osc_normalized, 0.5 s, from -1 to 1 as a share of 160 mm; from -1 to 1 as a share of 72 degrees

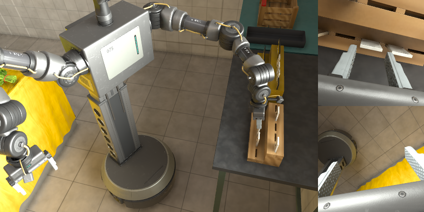R 319 -567 346, 0 0 -100, 0 -100 0, 110. L 681 295 110, 16 8 -98, 46 -89 0, 49. Base. Camera 965 -564 1154, -51 45 -74, 72 69 -8

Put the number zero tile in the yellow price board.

[0.000, 0.000, 0.000, 0.000, 0.000, 0.000, -1.00, 0.027, 0.013, -0.169, 0.000, 0.000, 0.000, 0.11, 0.000, 0.000, 0.000]
